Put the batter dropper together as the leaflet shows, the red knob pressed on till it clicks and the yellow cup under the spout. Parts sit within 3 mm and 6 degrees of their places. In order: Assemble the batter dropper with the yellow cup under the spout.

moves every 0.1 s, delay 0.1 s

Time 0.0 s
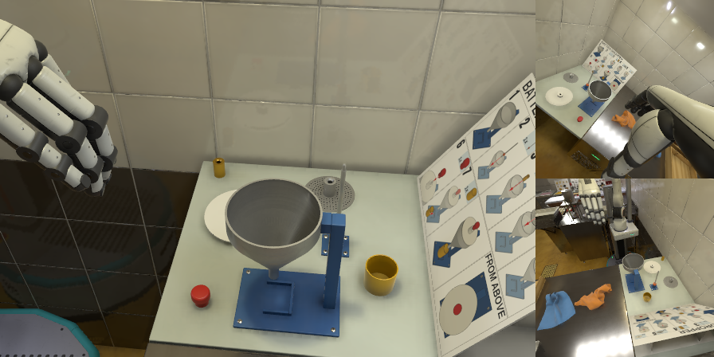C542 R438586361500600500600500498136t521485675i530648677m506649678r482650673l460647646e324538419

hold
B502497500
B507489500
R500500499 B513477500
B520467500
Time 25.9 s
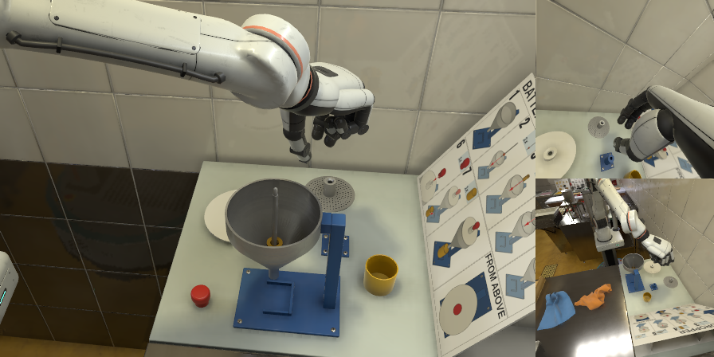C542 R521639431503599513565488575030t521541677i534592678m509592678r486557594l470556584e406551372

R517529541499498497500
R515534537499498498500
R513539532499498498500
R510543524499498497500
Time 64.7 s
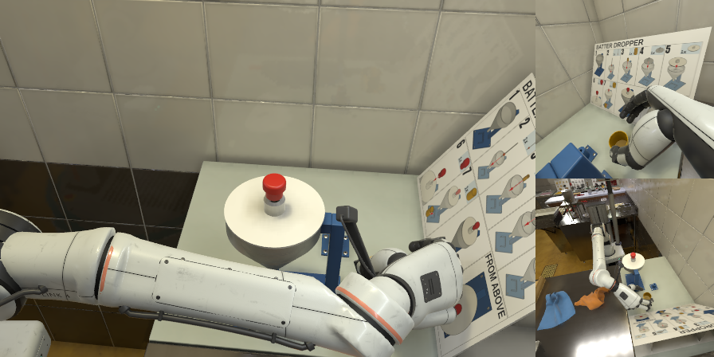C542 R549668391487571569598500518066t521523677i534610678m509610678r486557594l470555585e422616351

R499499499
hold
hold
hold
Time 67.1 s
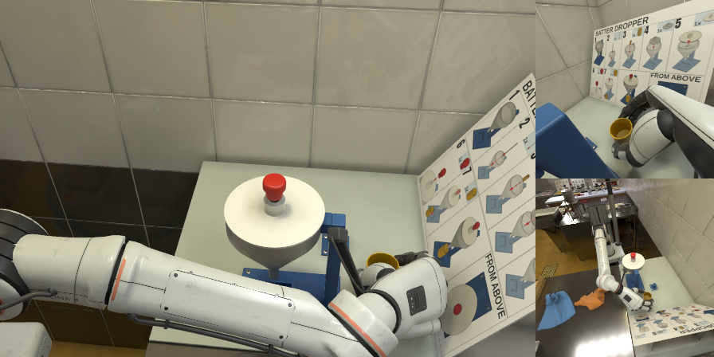C542 R548676396487570570598500518047t521531676i534599678m509600678r486558585l470557577e422616353

R499454499
R498448499r500501496l500501497
R498445500
R499445500
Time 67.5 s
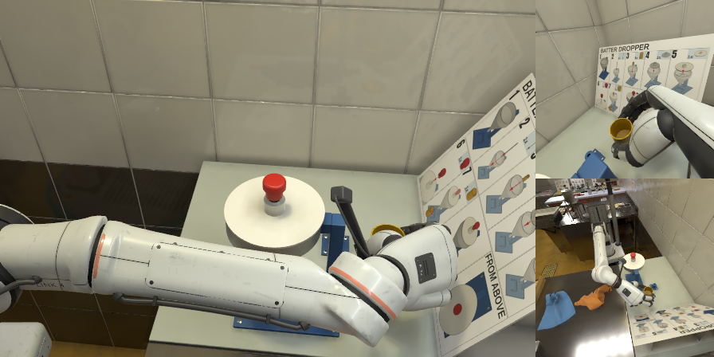C542 R547657396488571570598500518047t521531676i534598678m509599677r486558581l469558574e420614353

R499446500t501509499r499502498l500501499
R496446499500501500500
R492445499500503500500
R485446499500506500500
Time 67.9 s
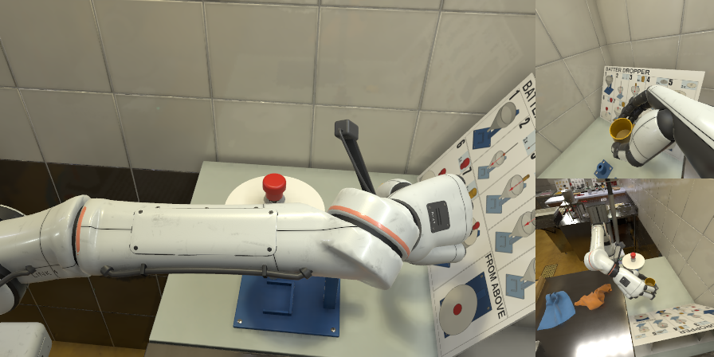C542 R546630396490571570599500514047t522531677i534599678m509599677r486560580l469559573e420614353

R479451499500510500500
R473459499501513500500
R470467499500514500500
R468475499499515500500
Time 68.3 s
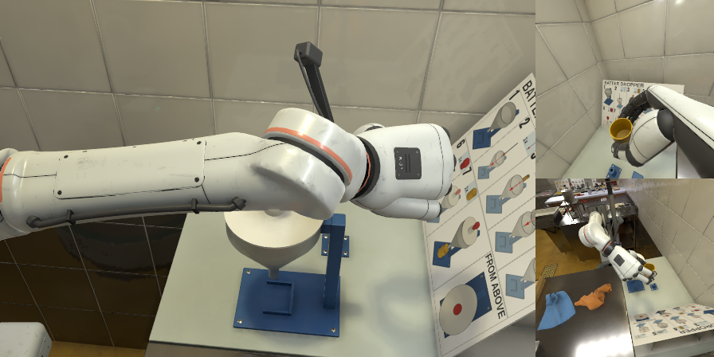C542 R535614396504570571600500494047t522531677i534599678m509599677r485560580l469559573e402601356

R465479499499517499500
R463484499499518500500
R463487499499518500500
R464491499499517500500
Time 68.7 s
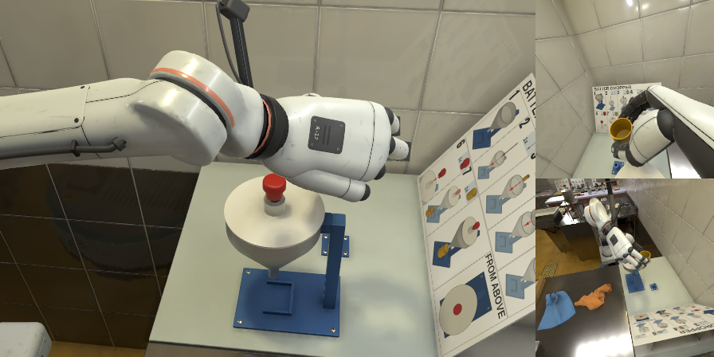C542 R523608396522570568595500470047t522531677i534599678m509599677r485560580l469559573e375591360

R464493499499517501500
R464495500499518501500
R465496500499518501500
R465496500498517501500
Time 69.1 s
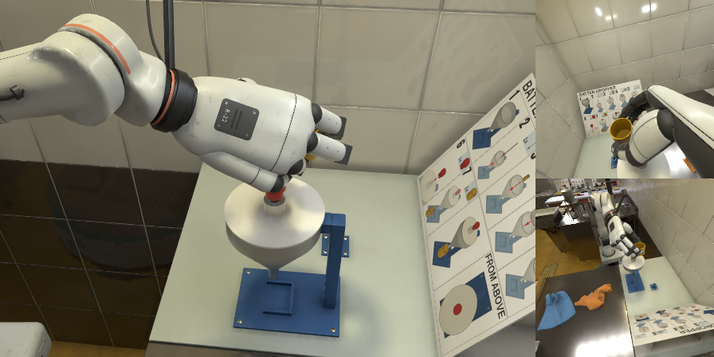C542 R506605395541569559582500443047t522531677i534599678m509599677r485560580l469559573e353590359

R466496500498517502500
R466496501499518502500
R466497500499518501500
R466499500499518501500
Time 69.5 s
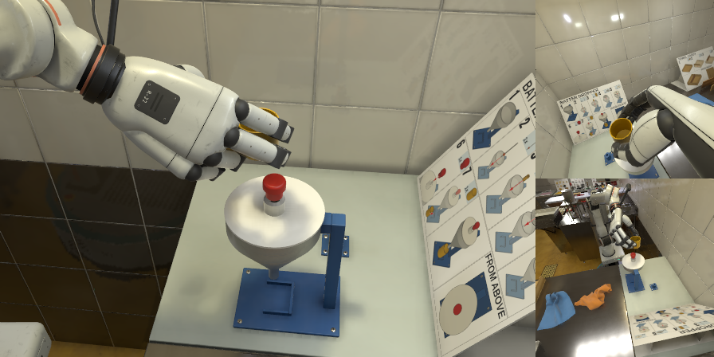C542 R493604395554570547566500425047t522531677i534599678m509599677r485560580l469559573e340592353

R468502501500517502500
R469506501500517502500
R469510501500518502500
R471518501499518502500
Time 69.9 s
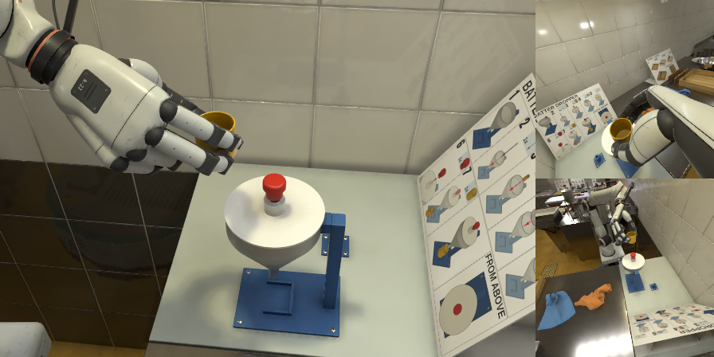C542 R478607395566569529540500408047t522531677i534599678m509599677r485560580l469559573e339594345

R473527502499518502500
R479539502500515502500
R487548501500512502500
R495553500500507502500
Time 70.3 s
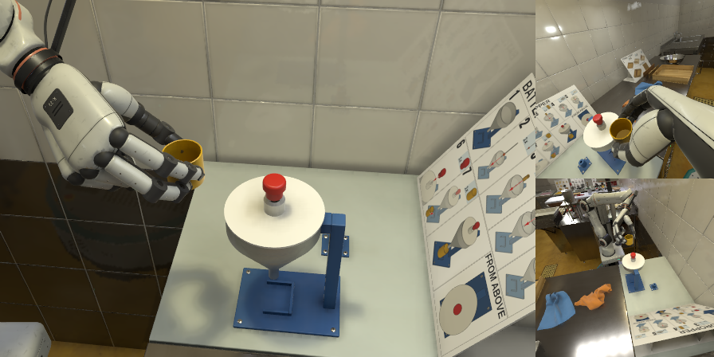C542 R470624394570570514520500402047t522531677i534599678m509599677r485560580l469559573e342593343

R502555500500503502500
R505554499500501501500
R506553499
R506553499
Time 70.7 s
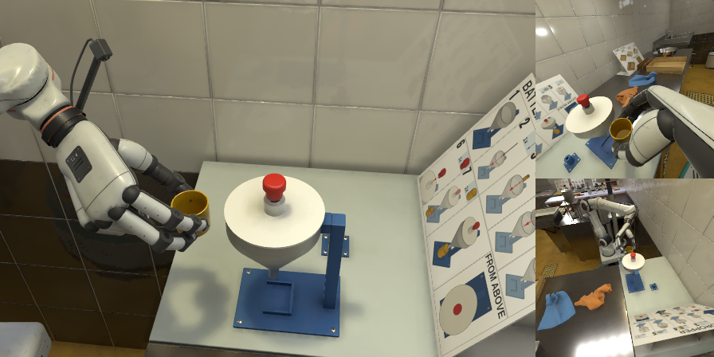C542 R472645394570570513519500402047t522531677i534599678m509599677r485560580l469559573e344593345

R507553499
R507552499
R507551499
R505541499
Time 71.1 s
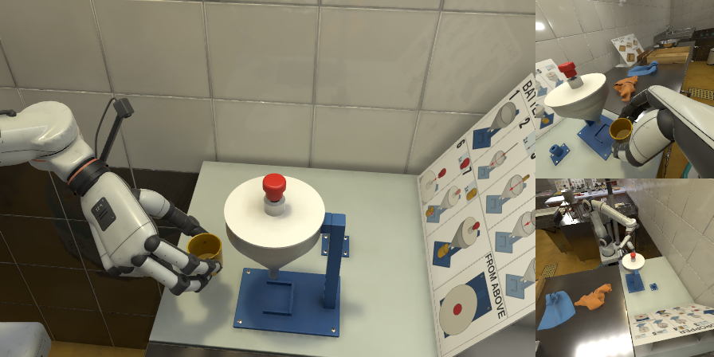C542 R475671394570570513518500402047t522531677i534599678m509599677r485560580l469559573e350591351

R503529499
R501515499
hold
hold
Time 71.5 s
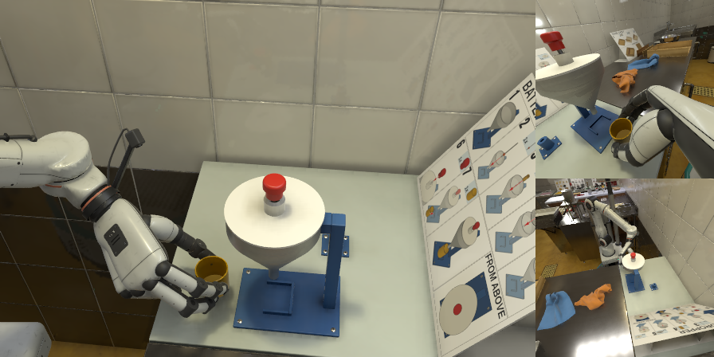C542 R476677394570570513519500402047t522531677i534599678m509599677r485560580l469559573e353590354

R500499499
hold
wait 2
R501500500
hold
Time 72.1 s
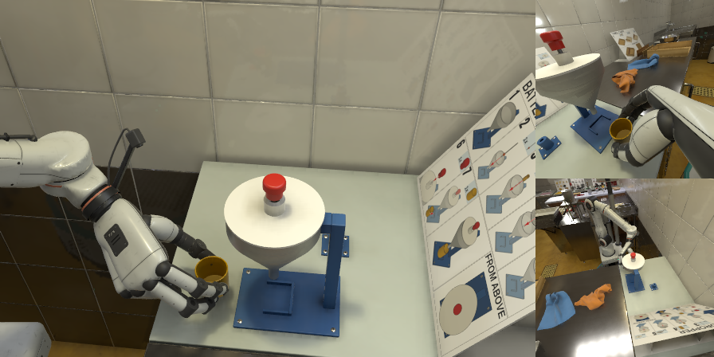C542 R476677394570570513519500402047t522531677i534599678m509599677r485560580l469559573e353590354

hold
R500499499m500497500r500501499
hold
R501500499
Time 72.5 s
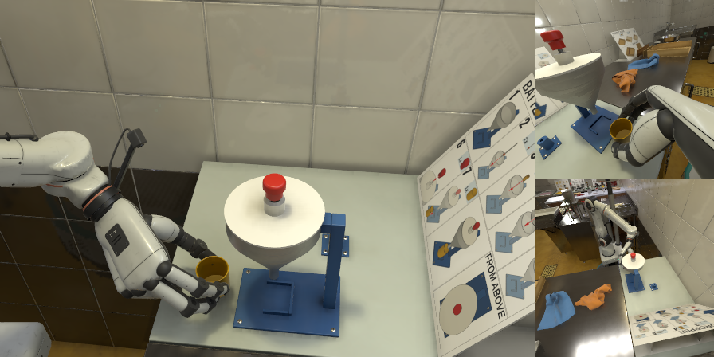C542 R476677394570570513519500402047t522531677i534599678m509600678r486561579l469559572e353590354

R507501498
R514502496500500501500
R522504495
R527504494
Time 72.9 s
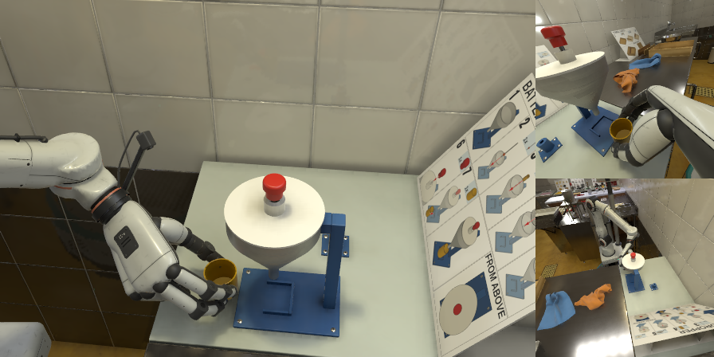C542 R482678393569571514519501402047t522531677i534599678m509600678r486561579l469559572e356590357

R528504495499500500500
R526502496
R522500497
R518499497
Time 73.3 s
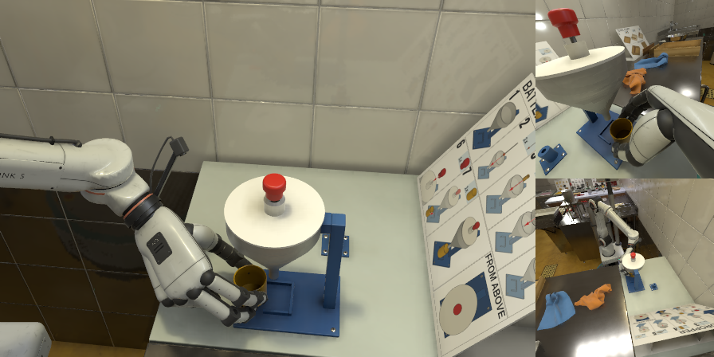C542 R494680391568572513519500402047t522531677i534599678m509600678r486561579l469559572e363590363

R515499497
R513499497
R510500498
R508501499t501506499i499497500
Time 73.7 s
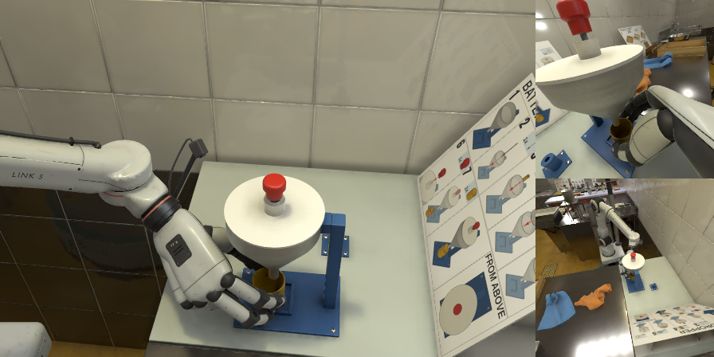C542 R500680390569572513519500402047t522531677i534599678m509600678r486561579l469559572e367590365

R504501499t500502500i500499500m500499500
R501501499t500499500i500501500m500501500
Rt500499500i500501500m500502500
Rt500499500i500502500m500503501
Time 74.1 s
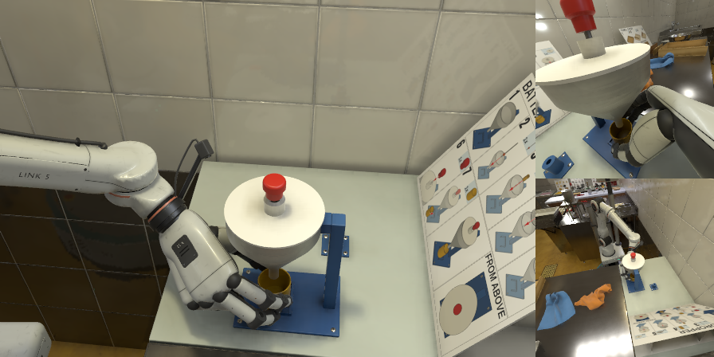C542 R501680390569571513519500402050t522529677i534600678m509600678r486561579l469559572e368590365

Rt500498500i500503500m500504501
Rt500494500i500507500m500510501r500499502l500499502
Rt500493500i500509500m500513500r500499505l501497504
Rt500496500m500509500r500498505l501497508
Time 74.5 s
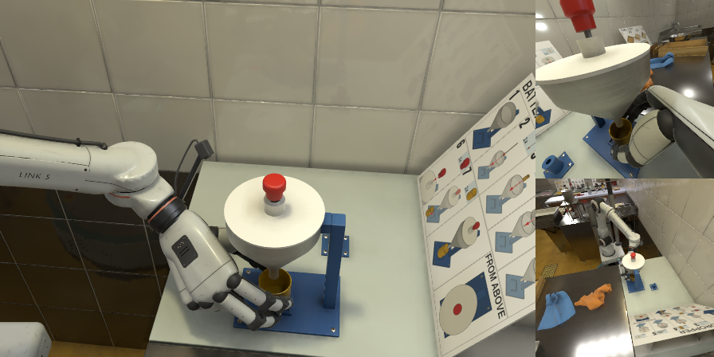C542 R501681390569571513519500402063t522524677i534607678m509609678r486560582l469558574e369590365

Rm500502500r500498509l501499505
R499499499r500499506l500500503
Rm500498500r500500505l501500502
Rr500500503l500500502
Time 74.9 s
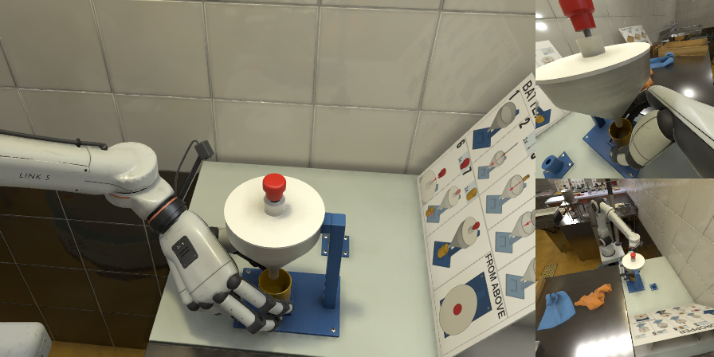C542 R501681390569571513519500402067t521523677i534610678m509611678r486558591l469556581e368590365

Rr500500503l500500502
Rl500500502
Rr500499502l501500502
hold
R498499499l501499501
R493499498
R485498496l500499501
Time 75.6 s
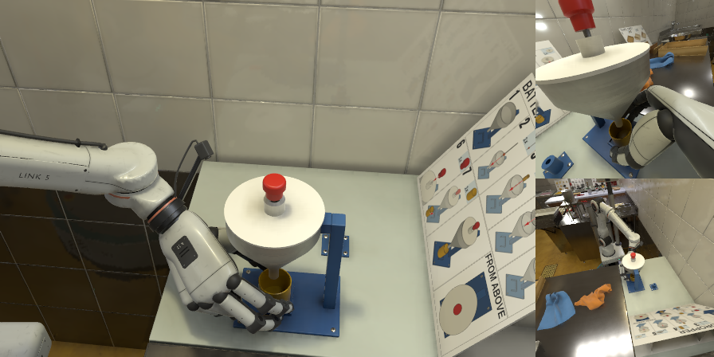C542 R500680390569571513519500402067t522523677i534610678m509610678r486557594l470556584e367590365

R473496494
R463493492
R459486491
R460480491
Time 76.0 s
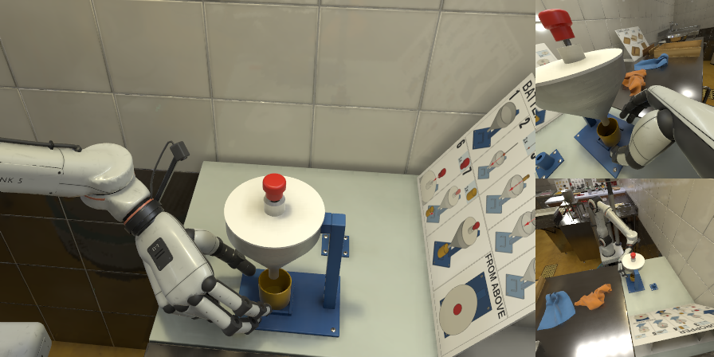C542 R488678387569571513519500402067t522523677i534610678m509610678r486557594l469555585e355590357

R463477491
R468478492
R477483495
R487490497
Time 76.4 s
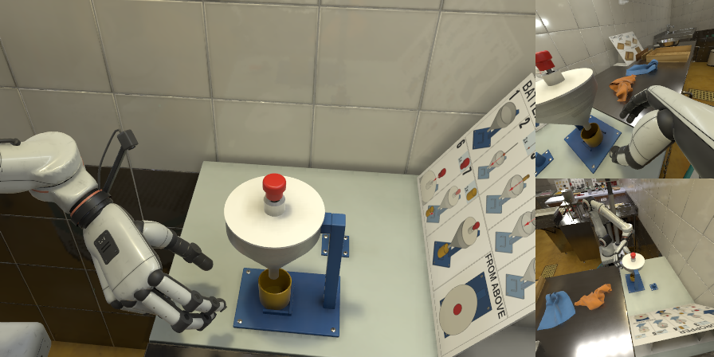C542 R472668384569571513519500402067t522523677i534610678m509610678r486557594l469555585e341593345

R495496498
hold
hold
hold
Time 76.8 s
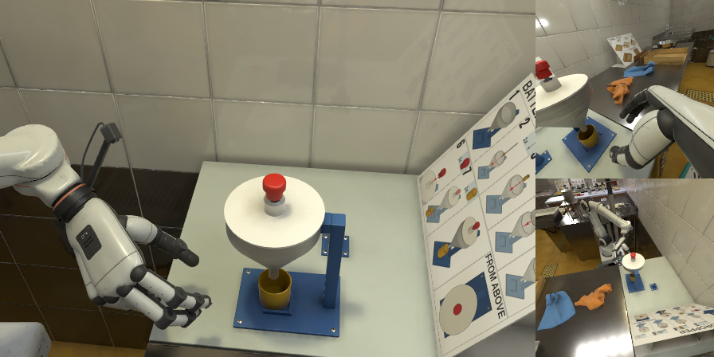C542 R470667384569571513519500402067t522523677i534610678m509610678r486557594l469555585e340593344

hold
hold
hold
hold
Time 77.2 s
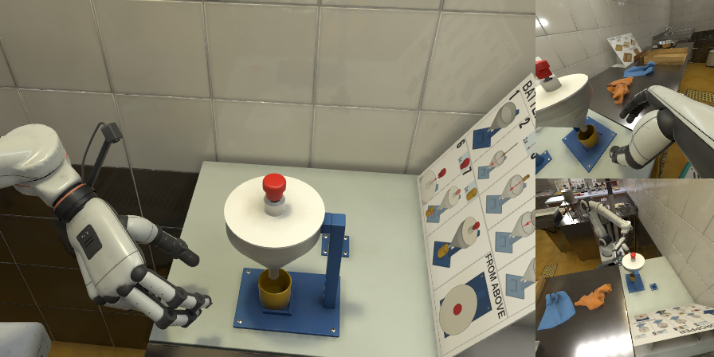C542 R470667384569571513519500402067t522523677i534610678m509610678r486557594l469555585e340593344

hold
hold
hold
hold
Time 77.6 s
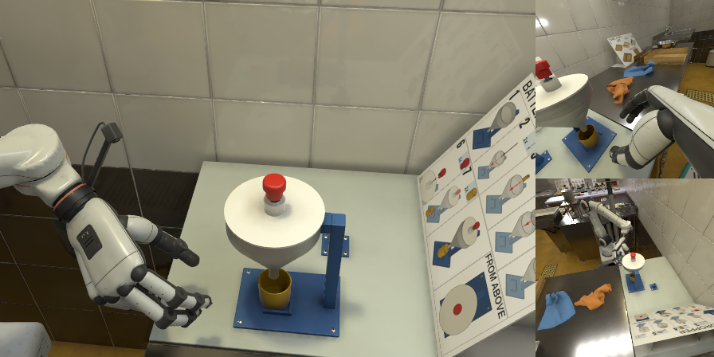C542 R470667384569571513519500402067t522523677i534610678m509610678r486557594l469555585e340593344

done
